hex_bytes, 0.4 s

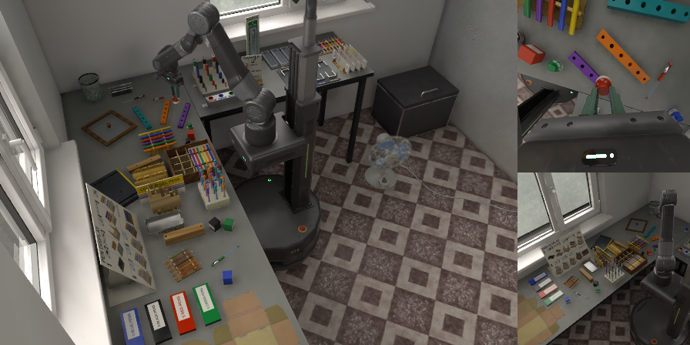R -439 1381 1868, 0 100 0, -73 0 69, 20. Base. Camera 1514, -1 72 69, 100 2 0

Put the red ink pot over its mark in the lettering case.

B0843F7E57FF7FE724E05800800800
